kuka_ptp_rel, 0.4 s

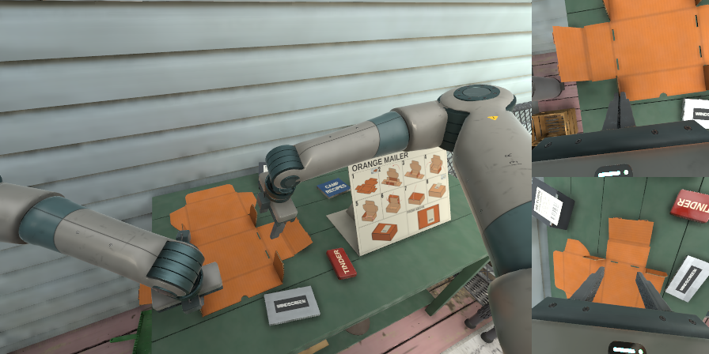R joints 101 35 -111 122 72 -70 171, 577 -131 142, 30 5 -95, -94 -16 -31, 74. L joints 91 23 -115 135 60 -81 127, 438 86 55, 25 4 -97, 16 -99 0, 2. Torso joints 709. Base. Camera 139 -20 649, 78 -18 -60, -22 -97 0

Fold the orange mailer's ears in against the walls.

L: PTP_REL {A1 0.10, A2 4.95, A3 5.68, A4 -18.50, A5 31.85, A6 6.16, A7 -31.20}
L: GRIP(0.4)
